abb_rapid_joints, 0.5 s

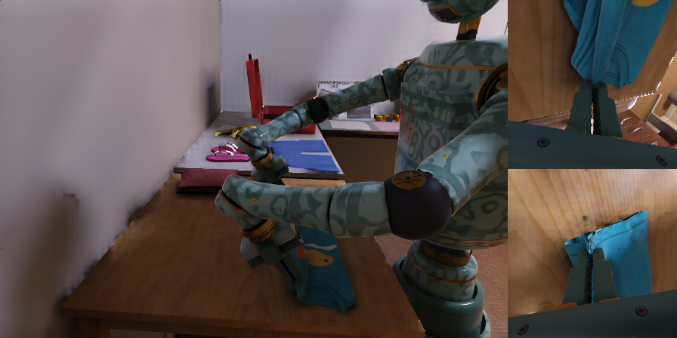R joints 75 18 -85 63 138 -126 0, 456 -128 51, -54 0 -84, -84 -1 54, 5. L joints 70 35 -77 70 138 -135 -5, 450 263 53, -55 0 -84, -84 0 55, 5. Torso joints 300. Base. Camera 511 789 485, 5 -93 -35, -100 -6 2
T_ROB_R: MoveAbsJ [74.8,18.0,-84.7,63.2,138.2,-126.0,0.1], vmax, fine, tool0;
T_ROB_R: g_MoveTo 4.7;
T_ROB_L: MoveAbsJ [70.2,35.2,-76.8,70.2,138.3,-134.6,-4.6], vmax, fine, tool0;
T_ROB_L: g_MoveTo 4.7;
Set_torso [299.7];
Set_base [0.0,0.0,0.0];

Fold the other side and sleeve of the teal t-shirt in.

T_ROB_R: MoveAbsJ [73.7,12.2,-83.4,49.8,135.7,-126.9,-7.2], vmax, fine, tool0;
T_ROB_R: g_MoveTo 6.7;
T_ROB_L: MoveAbsJ [69.2,29.9,-75.1,59.6,134.0,-134.4,-10.6], vmax, fine, tool0;
T_ROB_L: g_MoveTo 6.2;
